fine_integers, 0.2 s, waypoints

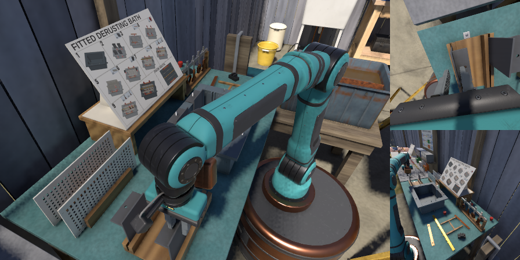R 252 700 137, 0 -1 -100, 99 11 0, 25. Base. Camera 84 910 639, 39 -65 -65, -86 -52 0
25198,69968,13652,20942,23383,-99,2479,0,0,0

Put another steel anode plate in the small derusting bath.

25211,69960,12905,20951,23381,-86,2479,0,-1,0
